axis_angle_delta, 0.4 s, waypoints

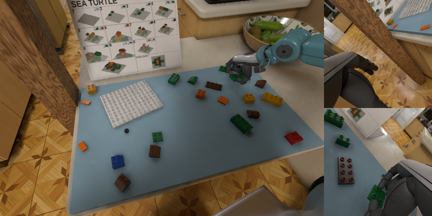R 520 -493 46, 0 0 -100, 100 3 0, 15, tips 17 25 107, 17 67 108, 6 43 66. L 429 383 138, 0 0 -100, -91 42 0, 96, tips 15 12 123, 21 -106 124, 4 -106 125. Base. Head -24 52. Camera 199 -30 470, 56 -25 -79, -41 -91 0

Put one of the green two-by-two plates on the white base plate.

right position: 0.2 1.6 0.5; rotation: 0.00 -0.01 1.00 3.5; gripper: 0.1; thumb: 0.0 0.6 -0.3; index: 0.1 -0.8 -0.3; middle: 0.0 0.1 -0.3
base: 0.0 0.0 0.0
